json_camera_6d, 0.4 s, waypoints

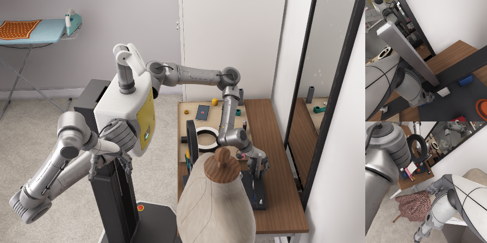R -246 168 1263, -5 88 48, 88 -19 43, 104, tips 9 -10 133, 25 112 135, 7 113 135, -11 113 131. L 358 245 1822, 2 81 58, -100 0 4, 31, tips 14 -24 134, 26 -72 136, 7 -72 135, -11 -47 60. Base. Camera 1515, -4 -76 -65
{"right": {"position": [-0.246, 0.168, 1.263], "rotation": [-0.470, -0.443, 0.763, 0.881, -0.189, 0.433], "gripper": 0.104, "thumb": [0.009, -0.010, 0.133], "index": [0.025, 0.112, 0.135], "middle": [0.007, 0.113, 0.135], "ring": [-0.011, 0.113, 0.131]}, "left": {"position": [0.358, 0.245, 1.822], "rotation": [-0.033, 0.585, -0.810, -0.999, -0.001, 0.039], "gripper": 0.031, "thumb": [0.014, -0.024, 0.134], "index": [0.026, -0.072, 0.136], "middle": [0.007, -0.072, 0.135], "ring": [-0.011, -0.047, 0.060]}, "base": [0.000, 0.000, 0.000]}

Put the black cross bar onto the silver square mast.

{"right": {"position": [-0.246, 0.168, 1.263], "rotation": [-0.470, -0.443, 0.763, 0.881, -0.189, 0.433], "gripper": 0.104, "thumb": [0.009, -0.010, 0.133], "index": [0.025, 0.112, 0.135], "middle": [0.007, 0.113, 0.135], "ring": [-0.011, 0.113, 0.131]}, "left": {"position": [0.357, 0.245, 1.823], "rotation": [-0.033, 0.586, -0.810, -0.999, -0.002, 0.039], "gripper": 0.034, "thumb": [0.014, -0.023, 0.133], "index": [0.024, -0.074, 0.136], "middle": [0.007, -0.074, 0.135], "ring": [-0.011, -0.046, 0.061]}, "base": [0.000, 0.000, 0.000]}
